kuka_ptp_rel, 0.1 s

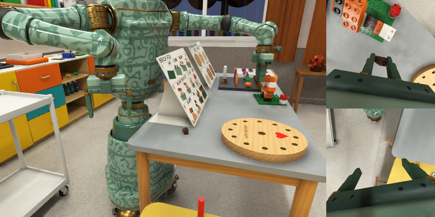R joints 111 91 -118 132 -129 92 -123, 334 -388 851, -1 0 -100, 68 74 0, 110. L joints 98 46 -96 80 -121 98 48, 577 307 872, 0 0 -100, 69 -72 0, 31. Torso joints 262. Base. Camera 896 -775 1110, -61 71 -35, 76 65 -1

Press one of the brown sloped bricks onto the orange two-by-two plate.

L: PTP_REL {A1 1.24, A2 0.59, A3 -0.54, A4 -3.28, A5 1.01, A6 0.98, A7 -6.61}
L: GRIP(0.0)
